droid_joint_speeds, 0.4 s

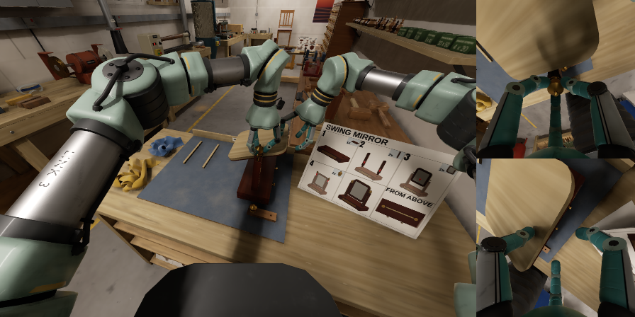R joints 108 35 -105 71 -90 91 -68, 615 -201 255, 9 30 -95, -25 -92 -31, 74, tips 0 -46 147, 38 22 146, -39 23 146. L joints 109 -2 -98 64 -105 111 -73, 533 -71 274, -1 0 -100, -22 -98 0, 21, tips 0 17 146, 15 -10 146, -17 -10 146. Torso joints 380. Base. Head 0 41. Camera 112 -2 602, 75 0 -66, 0 -100 0

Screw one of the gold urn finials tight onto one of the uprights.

[0.00, 0.00, 0.00, 0.00, 0.00, 0.00, 0.00, 0.48, 0.000, 0.004, 0.000, 0.000, 0.000, 0.000, 0.000, 0.000, 0.000, 0.06, 0.01, -0.11, 0.03, 0.16, -0.13, -1.95, 0.96, 0.000, 0.000, 0.000, 0.000, 0.000, 0.000, 0.000, 0.000, 0.000, 0.000, 0.000, 0.000, 0.000, 0.00, 0.00]
